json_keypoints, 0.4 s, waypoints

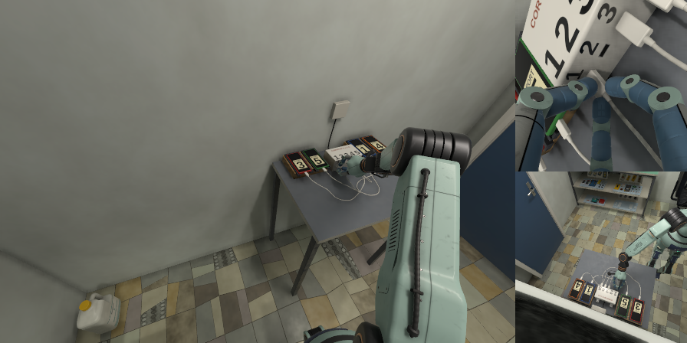R 584 -422 53, 71 1 -70, -70 0 -71, 10, tips 0 -13 147, 12 6 146, -11 7 147. Base. Camera 47 184 713, 68 -23 -70, -32 -95 0
{"arm": {"points": [498.3, -423.3, 137.4, 594.5, -422.1, 64.1, 573.4, -422.0, 42.7], "thumb": [0.0, -12.6, 146.7], "index": [11.6, 6.3, 146.4], "middle": [-11.4, 7.0, 146.9]}, "base": [0.0, 0.0, 0.000]}

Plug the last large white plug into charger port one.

{"arm": {"points": [505.4, -425.3, 136.2, 601.3, -424.8, 62.7, 582.3, -424.7, 43.0], "thumb": [0.0, -12.8, 146.2], "index": [8.1, 7.1, 146.4], "middle": [-4.0, -10.2, 140.1]}, "base": [0.0, -0.1, 0.000]}
